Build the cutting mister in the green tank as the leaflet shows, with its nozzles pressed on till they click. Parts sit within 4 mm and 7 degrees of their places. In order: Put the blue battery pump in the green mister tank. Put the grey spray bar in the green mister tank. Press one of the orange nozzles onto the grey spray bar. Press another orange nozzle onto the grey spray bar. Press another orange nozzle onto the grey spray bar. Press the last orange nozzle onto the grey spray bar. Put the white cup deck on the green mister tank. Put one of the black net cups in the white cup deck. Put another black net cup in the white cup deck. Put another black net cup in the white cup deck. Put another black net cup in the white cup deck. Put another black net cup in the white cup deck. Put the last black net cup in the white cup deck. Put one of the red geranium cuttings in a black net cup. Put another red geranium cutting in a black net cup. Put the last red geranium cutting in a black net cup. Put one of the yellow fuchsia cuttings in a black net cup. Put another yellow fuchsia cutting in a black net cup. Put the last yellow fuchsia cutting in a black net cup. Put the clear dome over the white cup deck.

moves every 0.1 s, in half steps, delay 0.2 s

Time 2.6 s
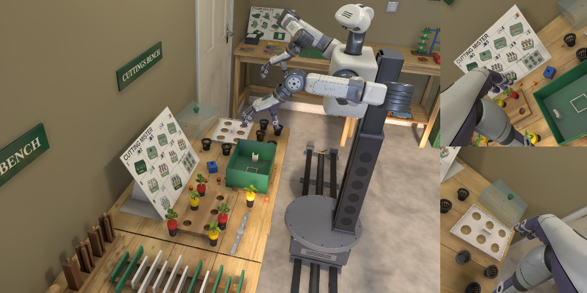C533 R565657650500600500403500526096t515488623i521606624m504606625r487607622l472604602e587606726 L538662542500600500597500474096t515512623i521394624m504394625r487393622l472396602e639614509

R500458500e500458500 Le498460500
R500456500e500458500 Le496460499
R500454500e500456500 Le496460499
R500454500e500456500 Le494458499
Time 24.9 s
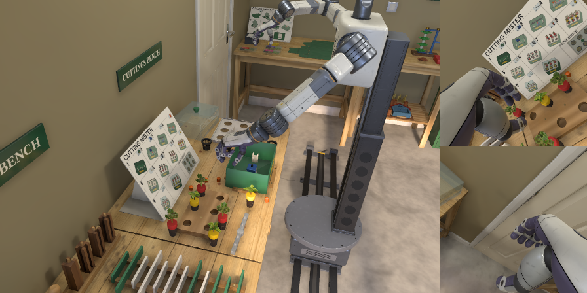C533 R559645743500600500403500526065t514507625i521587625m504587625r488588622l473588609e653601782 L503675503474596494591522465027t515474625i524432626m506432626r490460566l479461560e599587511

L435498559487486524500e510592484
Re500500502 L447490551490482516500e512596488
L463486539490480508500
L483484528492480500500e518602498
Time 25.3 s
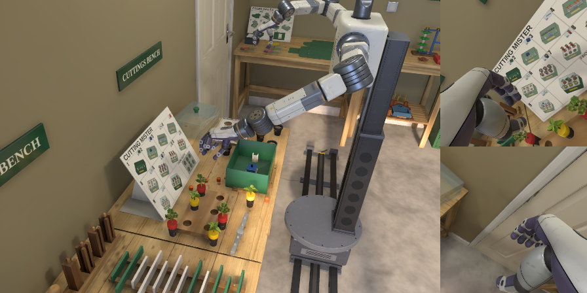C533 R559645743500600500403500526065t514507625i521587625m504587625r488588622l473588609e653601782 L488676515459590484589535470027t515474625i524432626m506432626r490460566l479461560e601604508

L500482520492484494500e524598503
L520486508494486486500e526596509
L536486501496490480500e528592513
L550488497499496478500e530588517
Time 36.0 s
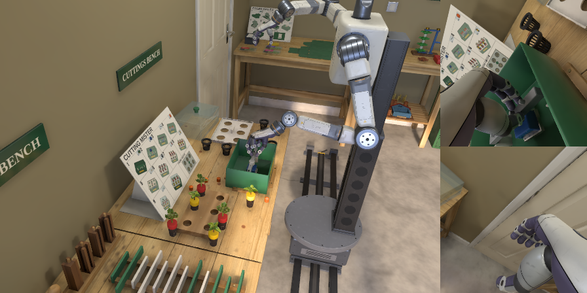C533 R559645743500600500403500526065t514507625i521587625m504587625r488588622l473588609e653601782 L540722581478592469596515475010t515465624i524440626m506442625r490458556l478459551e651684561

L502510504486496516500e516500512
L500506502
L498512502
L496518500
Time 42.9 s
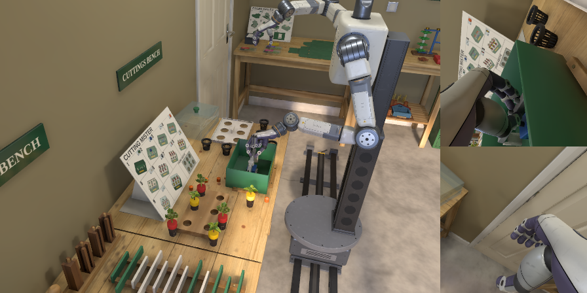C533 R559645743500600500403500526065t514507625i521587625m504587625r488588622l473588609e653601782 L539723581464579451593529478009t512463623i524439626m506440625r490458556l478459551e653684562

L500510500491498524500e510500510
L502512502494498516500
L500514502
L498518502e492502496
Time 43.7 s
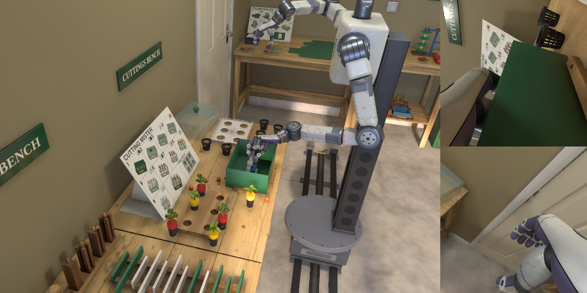C533 R560645743500600500403500526065t514507625i521587625m504587625r488588622l473588609e653601782 L538726582451568446587544477008t509461622i523439626m506438625r490458556l478459551e654684563

L502520494
L502520496
L502520498
hold
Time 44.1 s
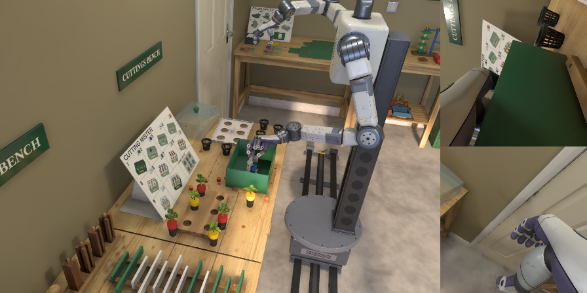C533 R560645743500600500403500526065t514507625i521587625m504587625r488588622l473588609e653601782 L539726581451568446587544477008t509461622i524438626m506437625r490458556l478459551e654684563

L502520500
L500520500
L498520500
L498524500
L500528498
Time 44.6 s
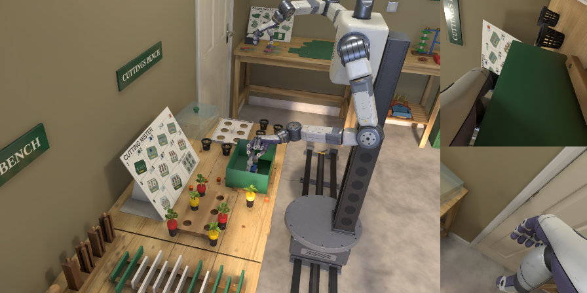C533 R560645743500600500403500526065t514507625i521587625m504587625r488588622l473588609e653601782 L538726582451568445587544477008t509461622i524438626m505437625r490458556l478459551e654684563

L500530498
L500534496
hold
hold
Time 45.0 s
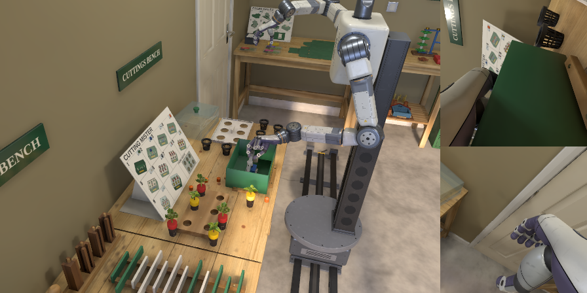C533 R560645743500600500403500526065t514507625i521587625m504587625r488588622l473588609e653601782 L538726582450567445586545477008t508460621i524438626m505436625r490458556l478459551e654684563

hold
L500522498502500496500
L500514498
L498506498502500498500
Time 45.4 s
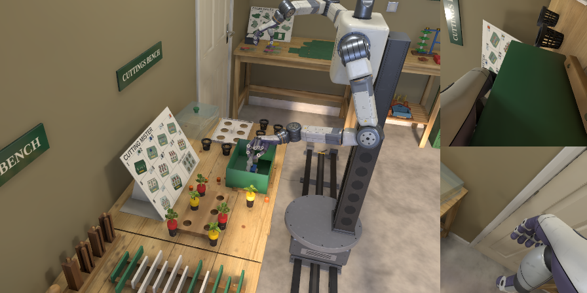C533 R560645743500600500403500526065t514507625i521587625m504587625r488588622l473588609e653601782 L538726582450567445586545477008t508459621i524438626m505436625r490458556l478459551e654684563

L498498498
L502498500504500498500
L508500500506500498500t506491498i498509497m500507498
L512500502508500498500t504489496
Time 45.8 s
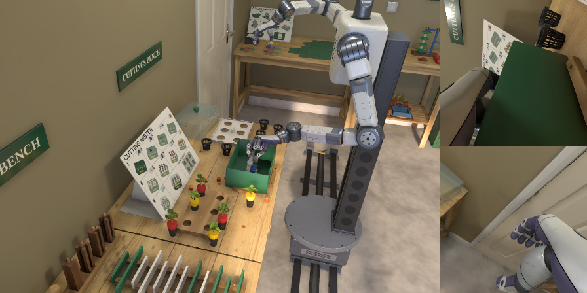C533 R559645743500600500403500526065t514507625i521587625m504587625r488588622l473588609e653601782 L538725582450568446586545478009t511462623i525439626m506438625r490458556l478459551e655684563

L514502502508500498500
L512502502510500496500
L508500500510500496500t504490497i498508498m500505499
L502498498512500496500t503492498i499506498m500503499
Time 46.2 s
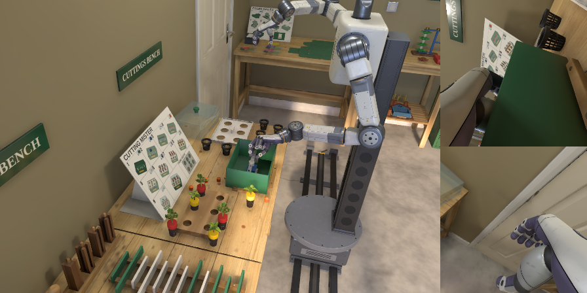C533 R559645743500600500403500526065t514507625i521587625m504587625r488588622l473588609e653601782 L541726582451572450587545480009t510463623i524439626m506439625r490458556l478459551e657682562

L500498498514500496500
hold
Lt502492498
hold
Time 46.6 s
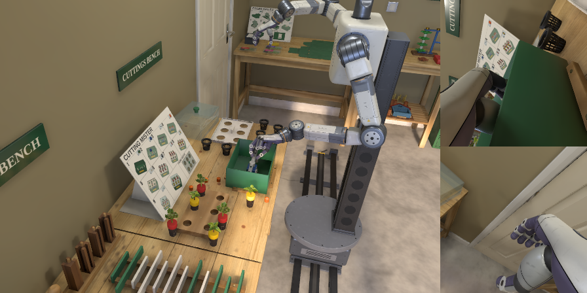C533 R559645743500600500403500526065t514507625i521587625m504587625r488588622l473588609e653601782 L541725582453576456588545483010t510463623i525439626m506439625r490458556l478459551e657682561

hold
L500502500508500498500
L502504498516500496500
L502506496520500494500
L500506496520500494500
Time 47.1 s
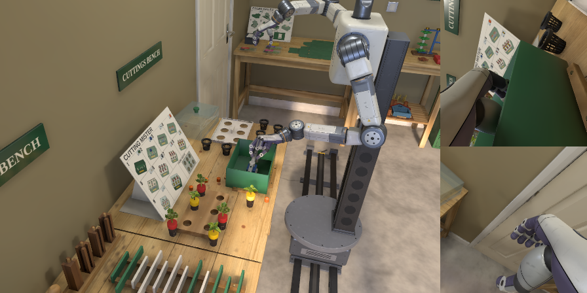C533 R559645743500600500403500526065t514507625i521587625m504587625r488588622l473588609e653601782 L541726582454579460588544486010t510463623i525440626m506438625r490458556l478459551e658681560

L500508498518500494500i499504499
L500506498516500496500
L500506498514500496500
L500504498512500496500t502490497
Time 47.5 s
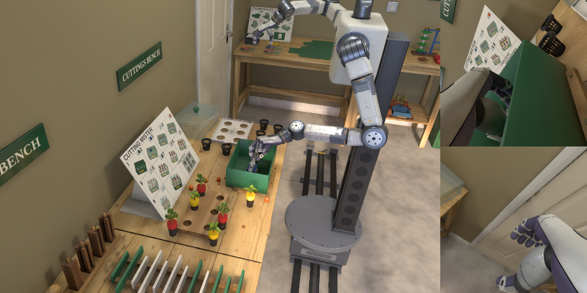C533 R559645743500600500403500526065t514507625i521587625m504587625r488588622l473588609e653601782 L542727582457585470590543491010t510463623i525439626m506438625r490458556l478459551e657680557

L500504498t502489496i499506498m500505499
Lt502487495m500506498
Li498507498
Lm500507498
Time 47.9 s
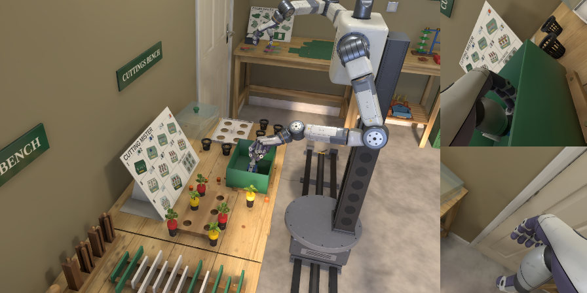C533 R559645743500600500403500526065t514507625i521587625m504587625r488588622l473588609e653601782 L542727582458587474590542493009t509462623i525439626m506437625r490458556l478459551e657680555

hold
Lt501494498i499504499m500504499
Lt500501500i501500500m500501500
L500490500t500502500i500498500m500498500
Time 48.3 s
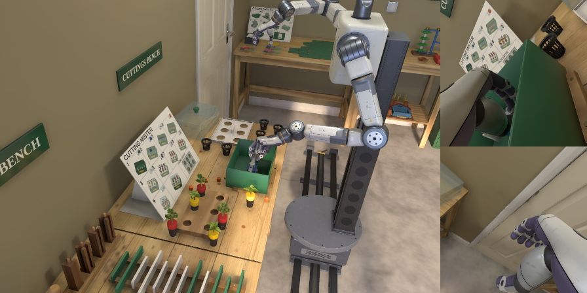C533 R559645743500600500403500526065t514507625i521587625m504587625r488588622l473588609e653601782 L542727582458587474590542493009t509462622i525438626m506437626r490458556l478459551e657680555

L500468500t500504500i500496500m500495500
L494452492502502494500t502510501i500490499m500491500r500501502l500501501e479484452
L487452478506508486500t504510501i499493499m500496500r500503503l501503503
L477458465511512478500t504507501i499497499r500501506l501502505
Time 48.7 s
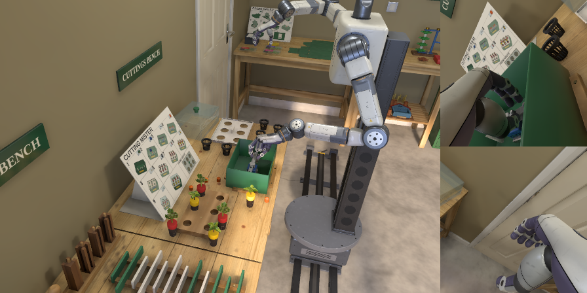C533 R559645743500600500403500526065t514507625i521587625m504587625r488588622l473588609e653601782 L541722582459588475591541493020t509467623i525433626m506432625r490458557l478459551e656678551

L471464459513514472500t504504501r500501504
L467464457515516468500r500500503l500500502
L469466457515518468500r500500502l500500502
L471468459515518468500r500500502
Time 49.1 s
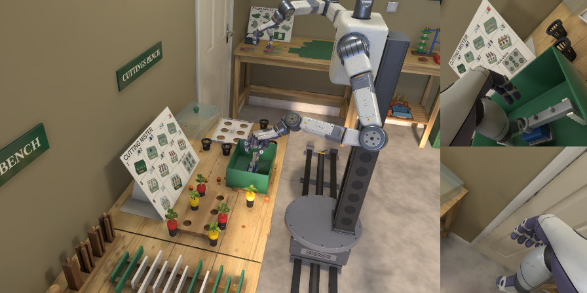C533 R559645743500600500403500526065t514507625i521587625m504587625r488588622l473588609e653601782 L537715574473595485596525487030t514475624i524430625m506431625r490460562l479461556e641667530

L471468459515516468500r500500502l500500502
L473470461513514470500r500500502
L477474467513512476500r500500502l501500502
L484484480508508484500
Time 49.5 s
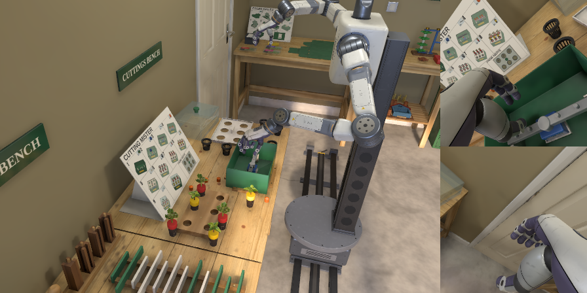C533 R559645743500600500403500526065t514507625i521587625m504587625r488588622l473588609e653601782 L532709567492600496597506477030t515476624i524430625m506431625r490460565l478461558e624647513

L494492492
hold
hold
hold
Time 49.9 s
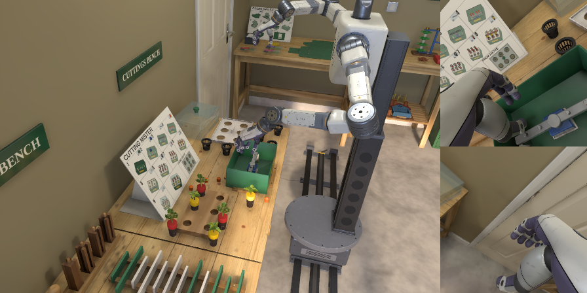C533 R559645743500600500403500526065t514507625i521587625m504587625r488588622l473588609e653601782 L530706564499600500597501474030t515476624i524430625m506431625r490460566l479461560e618638510

L472504491
L442504483t501493499i499503500m500503499r500500499l500500499
L411504474502500502500t500498500i500503500m500502500r499500500l500499500
L399506472t501492498i500504499m500504499r500500499l500500499
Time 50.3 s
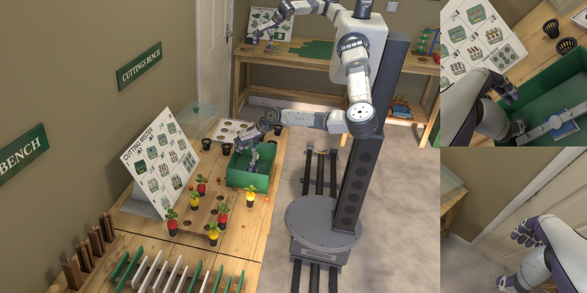C533 R559645743500600500403500526065t514507625i521587625m504587625r488588622l473588609e653601782 L525707563499600500597501474028t515474624i524431625m506431625r490460566l479461559e615639511

L393506472502500504500t500502500i500501500m500500501r500500501l500500501
L393508472i500499500m500499500
L397520472500500504500
L403538474500500504500
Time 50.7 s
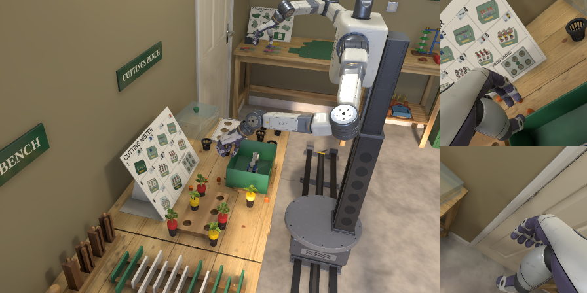C533 R559645743500600500403500526065t514507625i521587625m504587625r488588622l473588609e653601782 L504708557498600501596502474024t515472624i524433625m506433625r490460566l479461560e603645517

L424566480
L446584485500498504500
L472586491
L490568496
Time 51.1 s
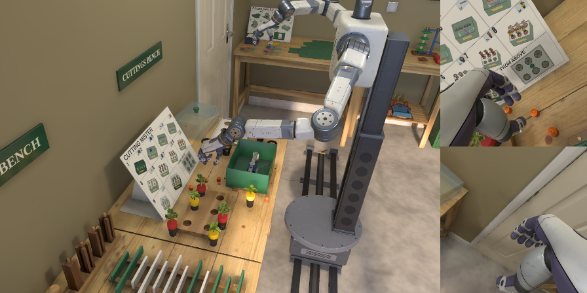C533 R559645743500600500403500526065t514507625i521587625m504587625r488588622l473588609e653601782 L488719553497600502596504474026t515474624i524432625m506432625r490460566l479461560e591655529

L500540500
L500514500
L500502498500500500500
hold
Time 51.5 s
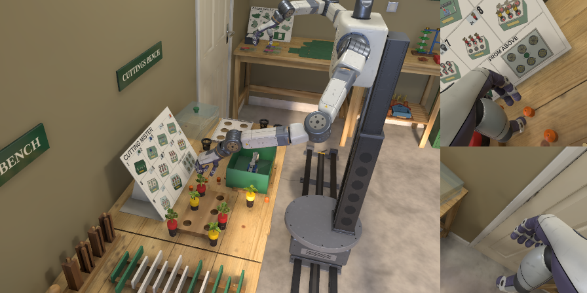C533 R559645743500600500403500526065t514507625i521587625m504587625r488588622l473588609e653601782 L487729553496600501597505474026t515474624i524432625m506432625r490460566l479461560e590659534

hold
hold
L498514502500500502500
L498530502
L498538504
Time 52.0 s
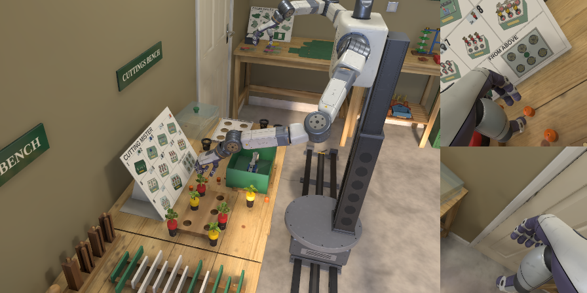C533 R559645743500600500403500526065t514507625i521587625m504587625r488588622l473588609e653601782 L487729553496600502597505474026t515474624i524432625m506432625r490460566l479461560e589659534

L498532500
L500520500
hold
hold
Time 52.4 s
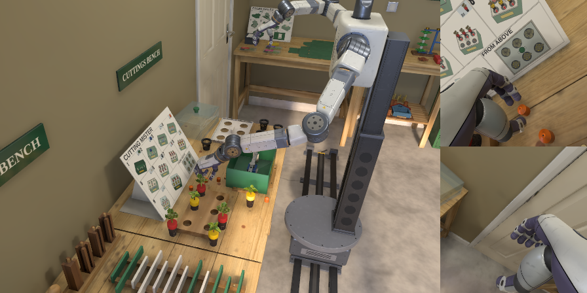C533 R559645743500600500403500526065t514507625i521587625m504587625r488588622l473588609e653601782 L486735553495600502596505474026t515474624i524432625m506432625r490460566l479461560e588662537

L500500500t500496500i500504500m500504500
hold
Li500504500m500504500
Lt500497500i500504500m500504500
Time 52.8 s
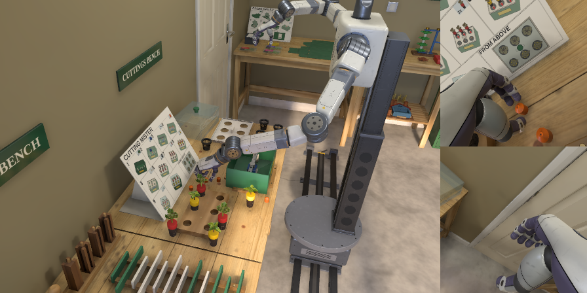C533 R559645743500600500403500526065t514507625i521587625m504587625r488588622l473588609e653601782 L486736553495600502596505474022t515472624i524435625m506435625r490460566l479461560e588662537

Li500504500m500504500
Lt500497500i500504500m500505500
Lt500497500i500504500m500505500
Lt500502500i500499500m500505500
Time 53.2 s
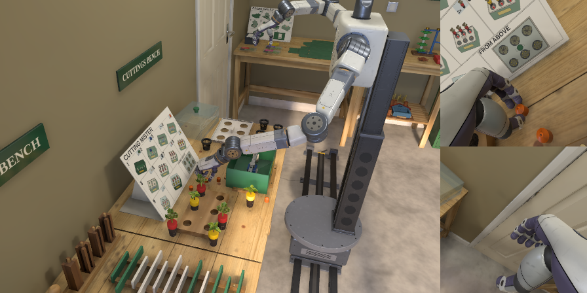C533 R559645743500600500403500526065t514507625i521587625m504587625r488588622l473588609e653601782 L486736553495600502596505474014t515469624i524439625m506440625r490460566l479461560e588662537

Lm500505500
Lm500505500
Lt500499500i500501500m500500499
Lt501492498i499504499m500501498r500500498l500500499
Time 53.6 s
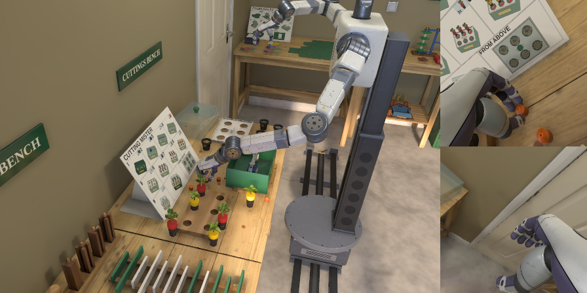C533 R559645743500600500403500526065t514507625i521587625m504587625r488588622l473588609e653601782 L486736553495600502596505474013t515470624i524439625m506446625r490460566l479461560e588662537

Lt500496500i500505500m500502500r500500499
Lt500499500i500501500m500499501
Lt501494499i499504499m500501500r500500499
Lt502487496i498506497m500504497r500500497l501500497
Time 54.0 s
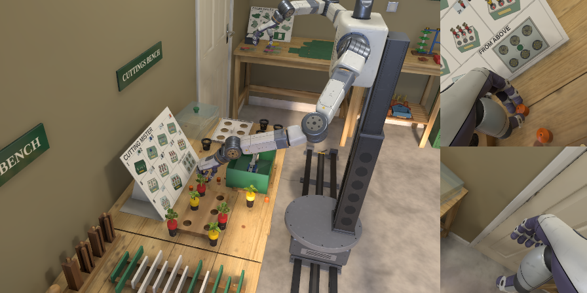C533 R559645743500600500403500526065t514507625i521587625m504587625r488588622l473588609e653601782 L486736553495600502596505474009t515468624i524440626m506448625r490460565l478461559e588662537

L500496500t502484495i498508497m500506497
L500478500t502486496i499509497r500500497
L500454500t501497500i499506499m500500501r500500497l501499498
L500426498i500500501l500499498
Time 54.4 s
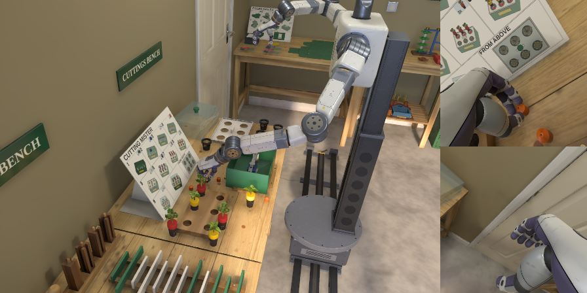C533 R559645743500600500403500526065t514507625i521587625m504587625r488588622l473588609e653601782 L486735553495600502596506474000t515460622i523443624m506451622r490460563l479461556e589661537

L502404500t500499500i500500501m500501500r500499498
L508394504t499501502i501501502m500499502r500500506l500501505
L518396512t499500502i501502501r500500506
L528424517t499499501i501504500
